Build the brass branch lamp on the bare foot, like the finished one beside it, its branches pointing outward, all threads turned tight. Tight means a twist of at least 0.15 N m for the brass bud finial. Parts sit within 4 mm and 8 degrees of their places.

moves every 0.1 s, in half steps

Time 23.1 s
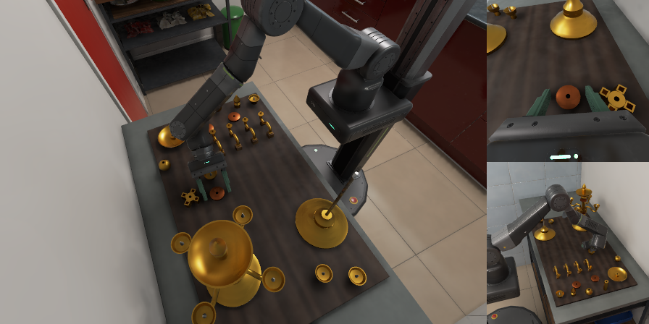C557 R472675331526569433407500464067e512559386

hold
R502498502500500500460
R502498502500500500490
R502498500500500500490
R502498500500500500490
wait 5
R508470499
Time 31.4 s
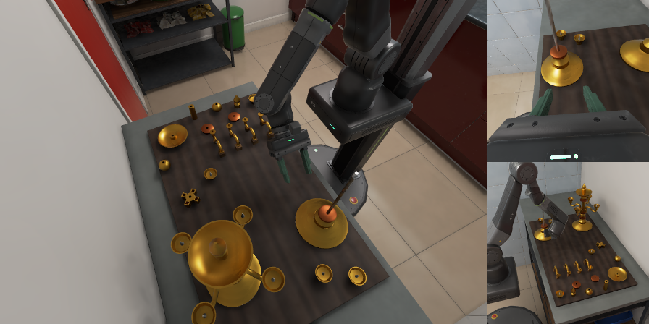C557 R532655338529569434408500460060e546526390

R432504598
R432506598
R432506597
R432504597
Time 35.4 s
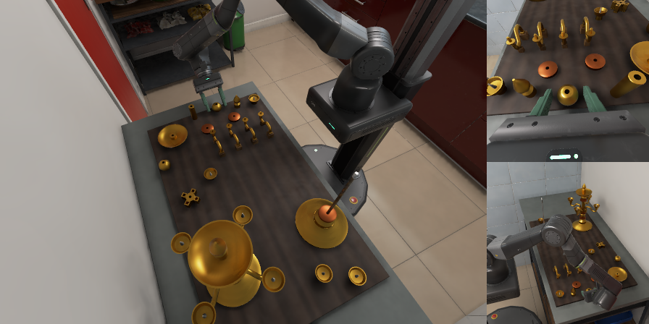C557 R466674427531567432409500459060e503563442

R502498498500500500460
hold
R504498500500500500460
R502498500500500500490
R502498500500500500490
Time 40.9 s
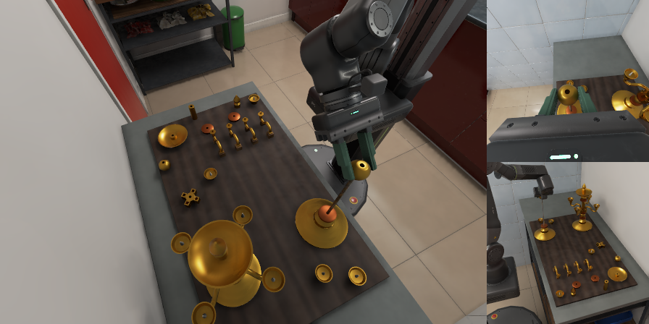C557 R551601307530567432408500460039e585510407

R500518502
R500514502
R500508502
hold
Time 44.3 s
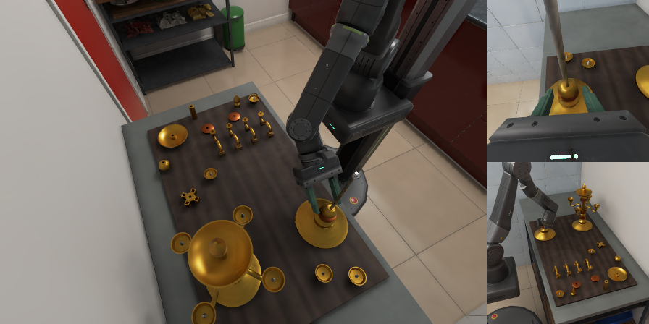C557 R549652313529567432408500461056e558525379

R442492580500512500512
R427502588500518500500
R416506591500522500500
R412510592500524500500
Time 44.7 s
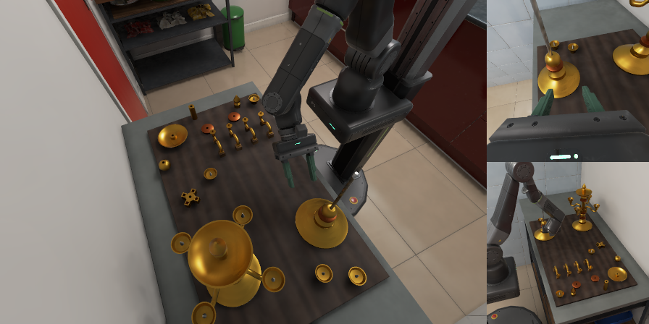C557 R533652331520567428404500473056e550524390

R412510592500524500500
R412510592500526500500
R412510594500526500500
R412510594500524500500
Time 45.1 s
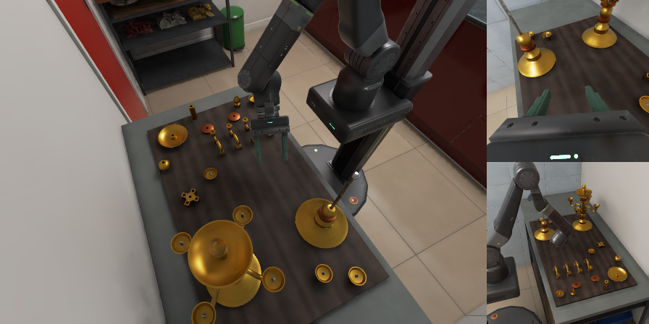C557 R513654352507566425400501491068e540526402

R412510592502524502500
R412512592502526502500
R412510592500526500500
R412510592500526500500
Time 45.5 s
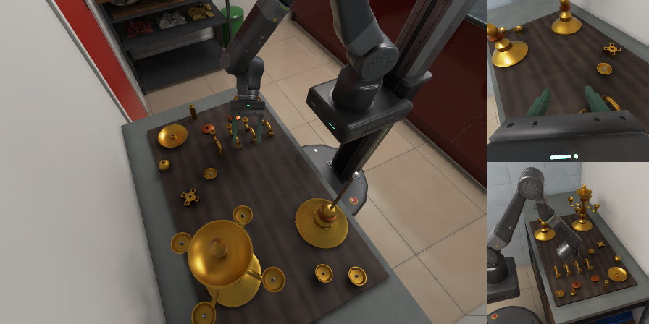C557 R493657372493566426401501510068e532529415

R412510592502524500500
R412510592502524500500
R414510592500526502500
R419508589500524502500
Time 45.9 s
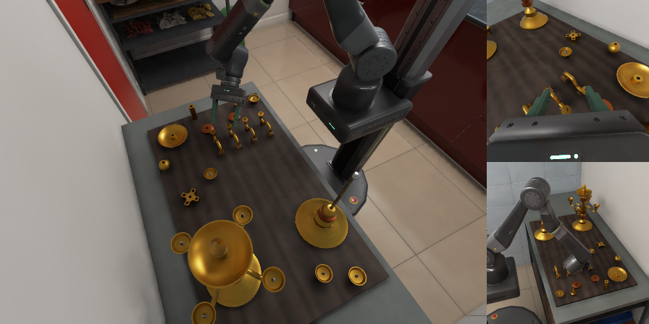C557 R474659393479566428404500529068e525534427

R426506582502522500500
R444506560502518500500
R463504538500512502500
R484500518
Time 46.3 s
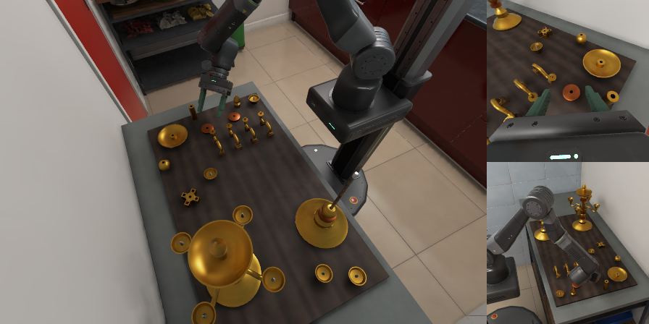C557 R460661407470566432409500541068e521538434

hold
R502498498502500500500
hold
hold
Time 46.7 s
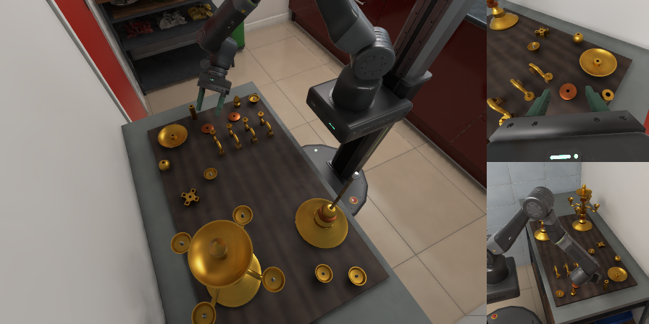C557 R460661408469567432409500541068e521539434

hold
hold
R504498497
R507498495
hold
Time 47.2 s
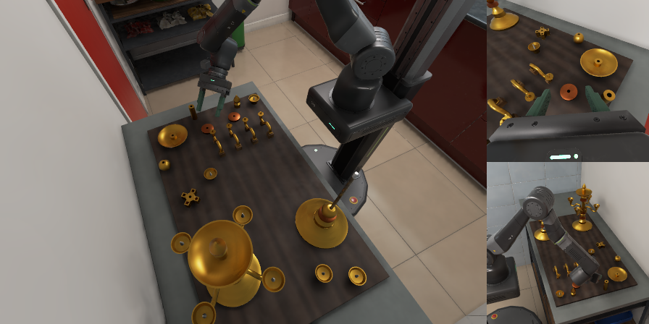C557 R460661407469567432409500542068e521538434

hold
hold
R497520488
R493542477
R491550475
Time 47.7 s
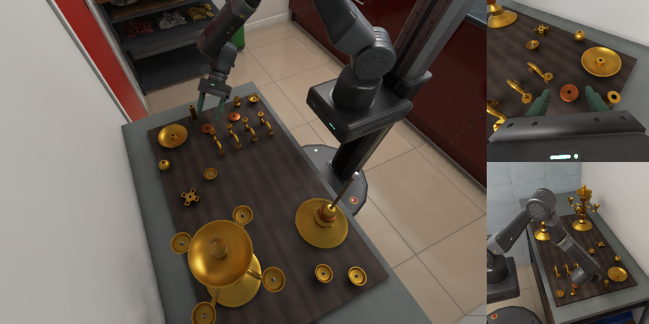C557 R459666405469567432409500541068e518542433

R493546477
R494538481
R498528486
R499514492
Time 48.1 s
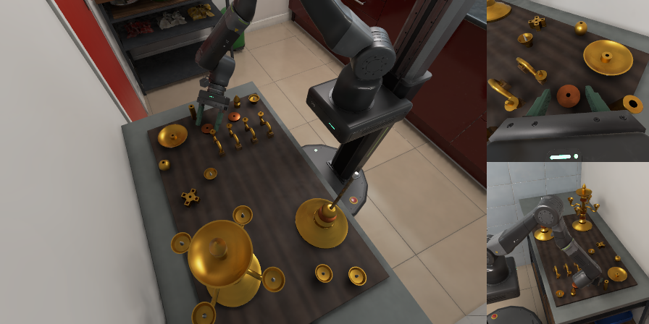C557 R457674401469567432409500541068e512548432

R500504496
R502498498
R502498498500500500460
R502498498500500500460
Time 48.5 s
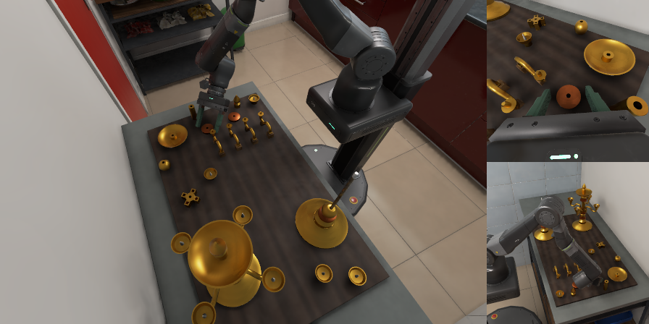C557 R457675400469567432409500542067e512549431

R502498498500500500460
R504498500500500500460
R504498500500500500490
R502498500500500500490
R502498498500500500490
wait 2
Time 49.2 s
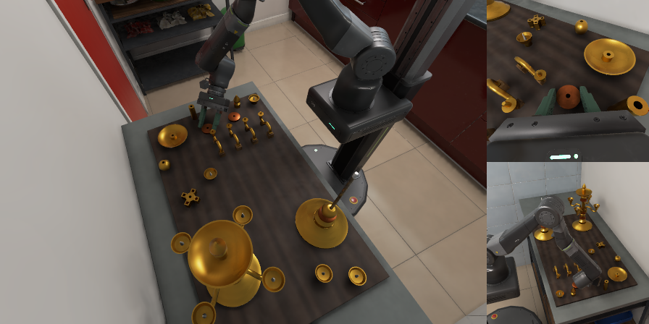C557 R457675401469567432409500542047e512549431

hold
hold
R502470498
R507438495
R518414486500496502500
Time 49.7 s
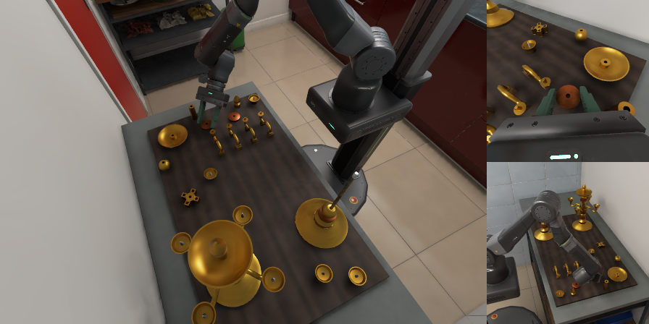C557 R458667400470567432409500541047e516544430

R531404474500492502500
R550408452500486500500
R570420434500482500500
R582434425500478500500
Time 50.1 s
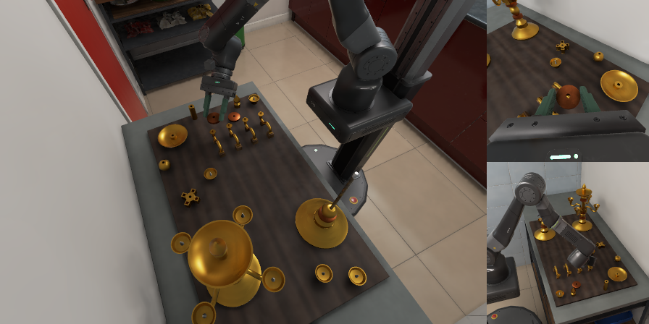C557 R470648388477567429405500531047e531530424

R586440422500476500500
R586442420500476500500
R589442418498478500500
R588442420498478500500
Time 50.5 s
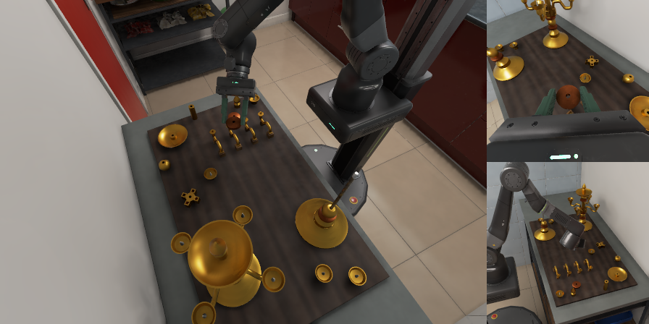C557 R489635370489567426401500514047e547520416

R588442422500476500500
R586442422500476500500
R586444422498476500500
R586442422498476500500
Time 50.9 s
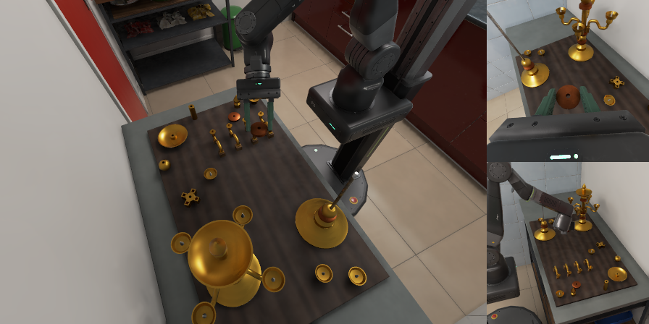C557 R508623353503567426400500496047e565514412

R586442422500476498500
R586442422500478500500
R586442422498478500500
R586442424498476500500
